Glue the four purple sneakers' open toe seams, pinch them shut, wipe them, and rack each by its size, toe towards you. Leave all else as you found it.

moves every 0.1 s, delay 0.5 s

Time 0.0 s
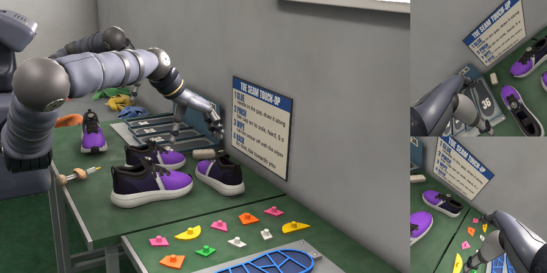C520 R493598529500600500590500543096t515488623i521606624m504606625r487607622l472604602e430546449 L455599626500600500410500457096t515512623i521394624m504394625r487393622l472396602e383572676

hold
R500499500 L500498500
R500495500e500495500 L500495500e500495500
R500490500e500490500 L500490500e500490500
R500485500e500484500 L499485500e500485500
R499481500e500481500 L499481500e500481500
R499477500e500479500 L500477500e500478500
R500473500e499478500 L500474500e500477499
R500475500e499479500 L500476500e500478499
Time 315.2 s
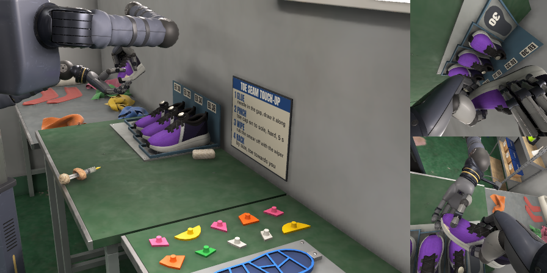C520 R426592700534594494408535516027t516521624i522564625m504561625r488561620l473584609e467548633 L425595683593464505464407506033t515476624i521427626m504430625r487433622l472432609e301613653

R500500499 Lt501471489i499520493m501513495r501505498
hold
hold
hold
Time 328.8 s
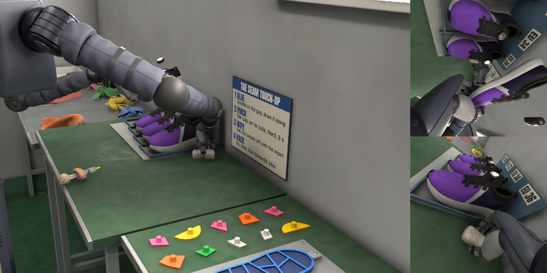C520 R498652637500600500486500599032t517522625i520569626m504568625r487567622l472564610e478575545 L455595653589464473468407519018t514469624i520436625m503438624r488441621l472438609e328612667

R487462500508496504500t499530491
R483456501510495505500
R480454501512494506500e500488480
R478453501513494507500e499489481
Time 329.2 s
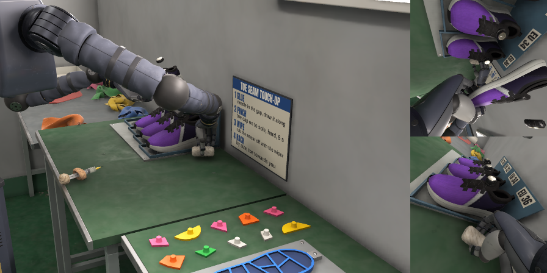C520 R497650637500600501486499599032t517522625i520569626m504568625r487567622l472563610e478574544 L455595653589464473468407519018t514470624i521437625m504438624r488441622l472438609e328612667

R478453500513493507500e498492482
R478454500513493507500t498530491r501495498e497494484
R478454501513493507500e497495487
R478454502513493507500e497496489
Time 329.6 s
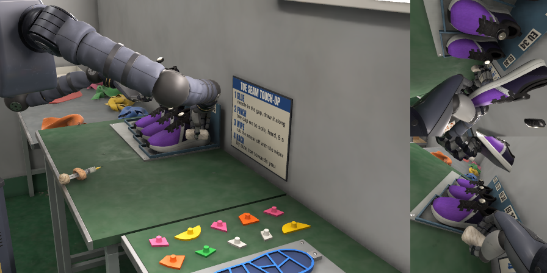C520 R491631638493599514480485597032t516522625i520569626m504568625r487567622l472563610e479569536 L455595653589464473468407519017t514470624i521437625m504438624r488441622l472438609e328612667

R479454501513494507500e497498491
R478454501514494508500e497499492 Lt499474490r500502499
R478454501514493507500e498500495
R480457502512493506500e499501498
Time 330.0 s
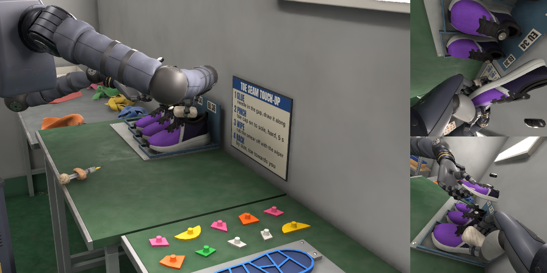C520 R482614639483594529474467591032t516522625i520569626m504568625r487567622l472563610e478565528 L455595653589464473468407519018t514470624i521437625m504438624r488441622l472438609e328613667

R482463502511494506500e499502500
R486471501509496505500
R490480501506497504500
R494488500503498502500
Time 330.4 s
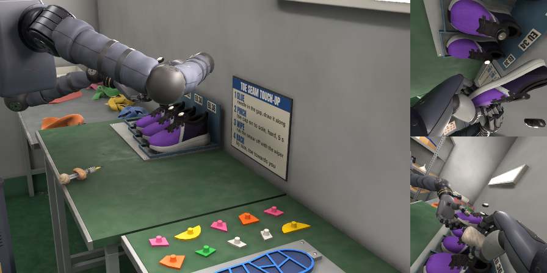C520 R471591640469583547470444578032t514521625i520568626m504568625r487567622l472563610e477564524 L455595653589464473468407519018t514470624i521437625m504438624r487441621l472438609e328612667

R497495500
Lt500474490
hold
hold
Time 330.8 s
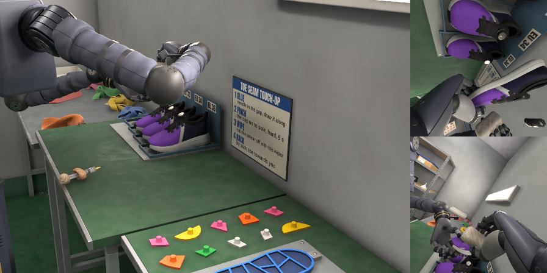C520 R464575641459572556469432566032t514521625i520568626m504568625r487567622l472563610e476564523 L455595653589464473468407519018t514470624i521437625m504438624r487441621l472438609e328612667

R500507500504501503500
R499514500508502505500e488524496
R498523499513503508500e478542497
R498529499516504510500e467555500
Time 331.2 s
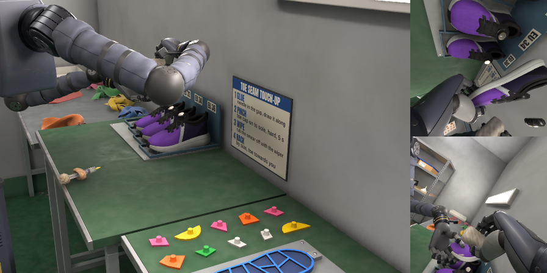C520 R463573641458571556469430564032t514521625i520568626m504568625r487567622l472563610e476564524 L455595653589464473468407519018t514470624i521437625m504438624r487441621l472438609e328612667

R498530500515505510500e462556505
R497525502512504508500e464546508
R495516504507502504500e476530510
R495508507503501501500e488517509
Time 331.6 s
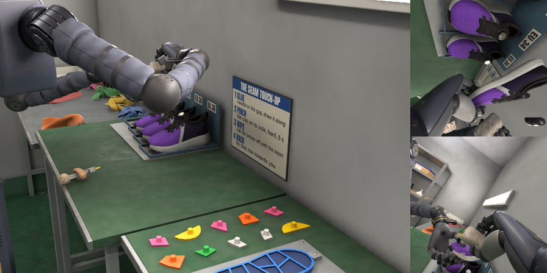C520 R463577641455564563474424559032t514521625i520568626m504568625r487567622l472563610e474569523 L455595653589464473468407519018t514470624i521437625m504438624r487441621l472438609e328612667

R496504507e494510508
R497502504e495507506
R493502500e493506501
R488502496e491506497
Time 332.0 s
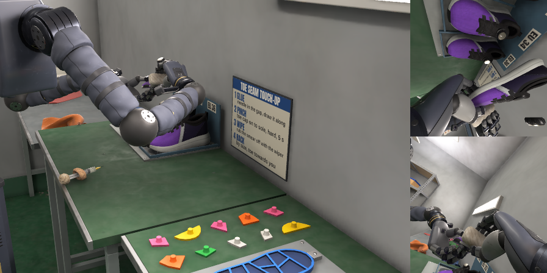C520 R461588642452543576488411543032t514521625i520568626m504568625r487567622l472563610e459591524 L455595653589464473468407519018t515470624i521437625m504438624r487441621l472438609e328612667

R486502494500499500500e490505495
R488503495500498501500t503530490m501492498r501495499e492505496
R496502500499498501500e498503503
R505501506499498501500e505501510
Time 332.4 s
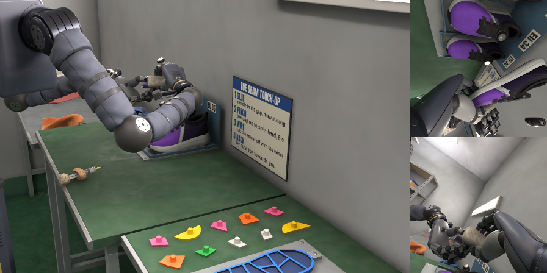C520 R460589644453542577488410542032t514521625i520568626m504568625r487568622l472563610e455596528 L455595653589464473468407518018t515470624i521437625m504438624r487441621l472438609e328612667

R513499511499498500500
R517499513499498500500
R517499513
R512500510500498501500
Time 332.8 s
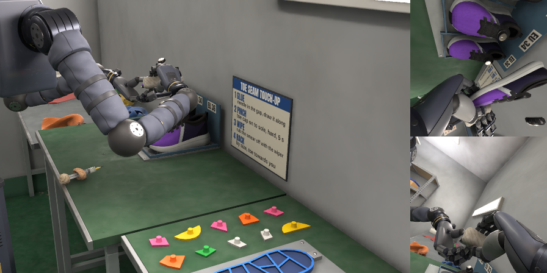C520 R456590642452542577488410542032t512522624i520568626m504569625r488569622l472564610e452598526 L454596653589464473468407518017t515470624i521437624m504438624r487442621l472438609e328612667

R502500503
R492501496500499500500
R484502490 Lt499473489m501511495
R480502487499498500500
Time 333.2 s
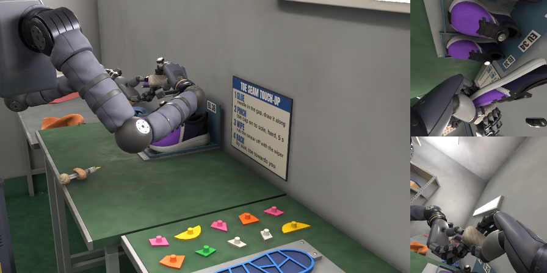C520 R462589646450543575487410543032t515522624i520569626m505569626r488568622l472564610e455598531 L455595653589464473468407518017t515470624i521437624m504438624r487441621l472438609e328612667

R481502488e495498484
R486503491e496498488
R496503498500498501500t504529491m500490497r500494498e500499499
R505501506
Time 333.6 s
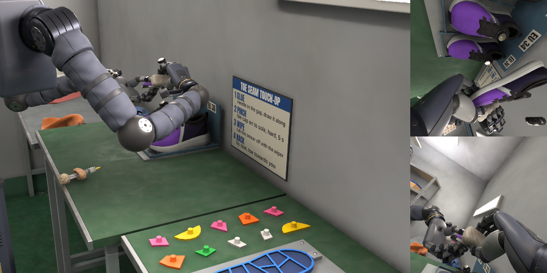C520 R462589646449542575487410542032t514522624i520569626m505569626r488569622l472564610e456598534 L455596653589464473468407519017t515470624i521437624m504438624r487442621l472438609e328612667

R512500512499498500500
R517500514499498500500
R516500513
R511500510499499500500
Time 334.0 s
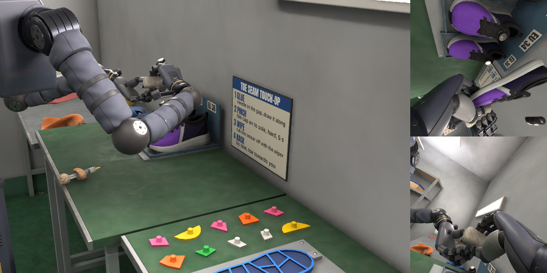C520 R457590642448543574486410542032t513522624i520569626m505569626r488569622l472564610e454598528 L454596653589464473468407518017t515469624i521437625m505438624r487441621l472438609e328612667

R502500503499498500500
R493500495
R485502489500499500500t499529491i500482494m500492497r500497499
R482502487
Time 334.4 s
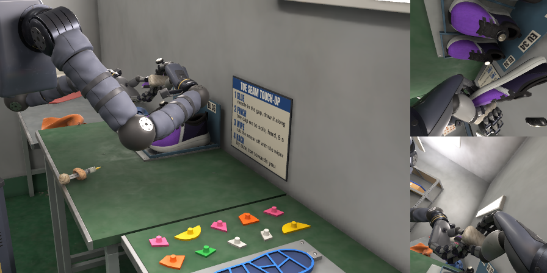C520 R461589645446543572485411542032t517522624i520569626m504568626r488567621l472564610e457598534 L455595653589464473468407518017t515469623i521436625m505437624r487441621l472438609e328612667

R487502491
R493502496
Rt504528492r501495499
hold
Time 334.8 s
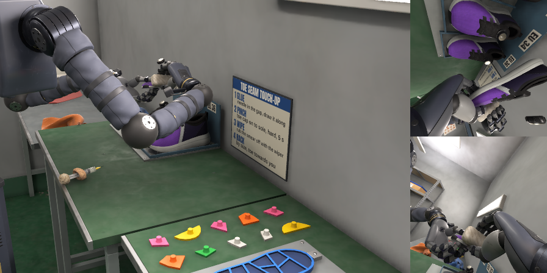C520 R463589647444543571485411543032t516522624i520569626m504568626r488568621l472564610e458597536 L455595653589464473468407519017t515469623i521436625m505437624r487441621l472438609e328612667

R497502499e502497498
R493502495499498501500
R491502493
R496502498t505529492
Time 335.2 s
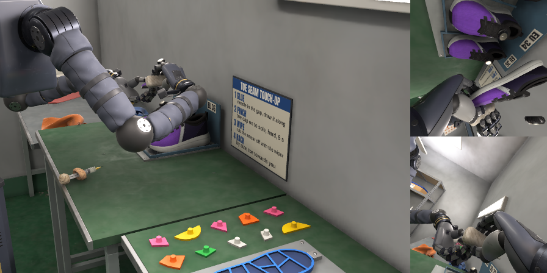C520 R459589643444543571485411542032t513522624i521569626m504569626r487570621l472564610e456598532 L454596652589464472469407518017t515469623i521436625m505437624r487441621l472438609e328612667

R505502506499498500500
R512501512
R516500516499498501500
R515500515
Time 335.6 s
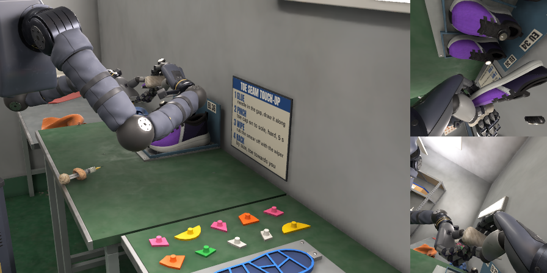C520 R458589642443543570485411542032t513522624i521569626m504569626r488570621l472564610e456597531 L454596652589464472469407518017t515469623i521436625m505437624r487441621l472438609e328612667

R511500511500499500500
R501501502500499500500
R492501494500499500500
R485501488500499500500e497499485
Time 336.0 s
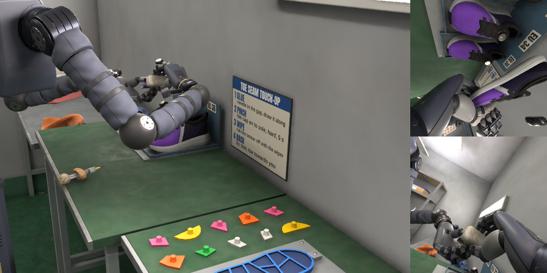C520 R461589645442544569484411543032t517522624i521569626m504569625r488568621l472564610e457597534 L455596653589464473468407518017t515469623i521436625m505437625r487441621l472438609e328612667

R482502485499498500500
R483502486
R487502489499498501500
R495502498
